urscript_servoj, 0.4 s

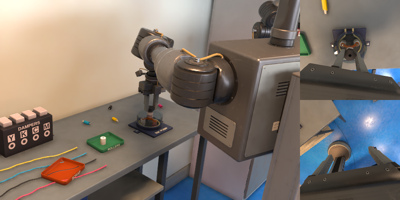R joints -34 143 25 126 -48 21 162, 426 -352 249, 0 0 -100, 0 -100 0, 110. L joints 91 -9 -111 43 -77 16 147, 626 30 94, 0 0 -100, 5 -100 0, 32. Torso joints 790. Base. Camera -562 768 700, 79 -49 -38, -50 -86 8
servoj([-0.5935, 2.4881, 0.4314, 2.2036, -0.8325, 0.3627, 2.8221]) # right
rq_move(0) # right
servoj([1.5910, -0.1576, -1.9299, 0.7502, -1.3355, 0.2757, 2.5576]) # left
rq_move(180) # left
set_torso([0.790])
set_base([0.000, 0.000, 0.0000])

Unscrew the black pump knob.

servoj([-0.5924, 2.4881, 0.4315, 2.2042, -0.8328, 0.3631, 2.8224]) # right
servoj([1.6172, -0.1579, -2.0073, 0.7944, -1.2785, 0.3381, 2.2604]) # left
rq_move(145) # left
